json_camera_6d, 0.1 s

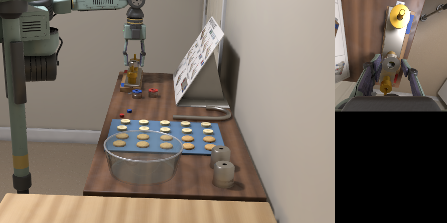R -135 -202 1982, -5 94 33, -98 2 -19, 50. Base. Camera 558, 5 -94 -33
{"arm": {"position": [-0.135, -0.202, 1.982], "rotation": [0.180, 0.335, -0.925, -0.982, 0.017, -0.186], "gripper": 0.050}, "base": [0.000, 0.000, 0.000]}

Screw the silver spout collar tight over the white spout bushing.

{"arm": {"position": [-0.136, -0.202, 1.983], "rotation": [0.615, 0.291, -0.733, -0.787, 0.172, -0.592], "gripper": 0.050}, "base": [0.000, 0.000, 0.000]}
